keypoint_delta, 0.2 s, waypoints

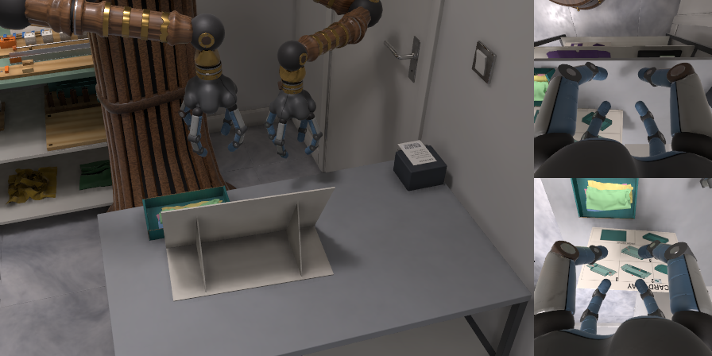R -135 946 1336, 1 100 -1, 87 -1 -48, 80, tips 0 -50 179, 49 0 179, 0 50 179, -49 0 179. L 69 1158 1605, 2 100 -8, 50 6 87, 80, tips 0 50 179, 50 0 179, 0 -50 179, -50 0 179. Base. Camera 1296, 0 62 78, 100 1 0

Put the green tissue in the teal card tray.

R481500530494498506502501501t500500500i500500500m500500500r500500500 L500500500498500496503501504t500499500i500500500m500500500r501500500 B500500500
